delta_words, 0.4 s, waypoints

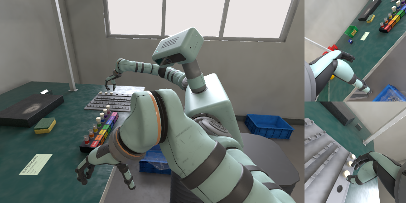R -287 440 1091, 0 100 0, -96 0 27, 26, tips 12 20 104, 20 59 105, 6 59 105. L -87 300 236, 0 100 0, 98 0 -20, 81, tips 13 10 103, 18 -89 104, 3 -90 105. Base. Camera 494, 1 44 90, 100 -1 0

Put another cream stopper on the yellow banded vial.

R right 1 down 25 near 2 tipaway 0t500500500m500500500 L right 0 B500500500
